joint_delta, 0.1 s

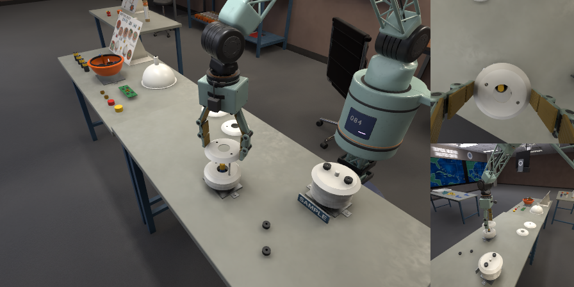R joints 6 42 95 0 44 150, 844 -83 162, -2 0 -100, -41 91 1, 124. Torso joints 157. Camera 1276 478 729, -46 -64 -61, -81 58 -1

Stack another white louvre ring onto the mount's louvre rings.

R500502502503483509495
